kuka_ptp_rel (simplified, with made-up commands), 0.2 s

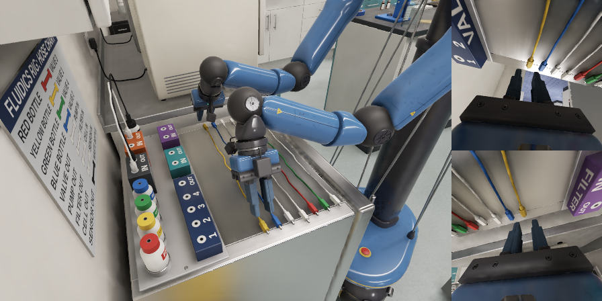R joints -12 36 79 -34 -113 90, 628 -217 59, 7 -51 -85, 100 -2 9, 23. L joints -12 35 80 -34 -113 90, 627 219 58, 7 51 -86, -100 -2 -9, 23. Torso joints 610. Base. Camera 803 557 517, -23 -75 -62, -94 35 -7

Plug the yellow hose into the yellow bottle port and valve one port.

R: PTP_REL {A1 -1.03, A2 -0.28, A3 -2.71, A4 -2.65, A5 1.34, A6 -1.73}
L: PTP_REL {A1 -0.82, A2 -0.38, A3 -2.43, A4 -2.51, A5 1.24, A6 -1.47}
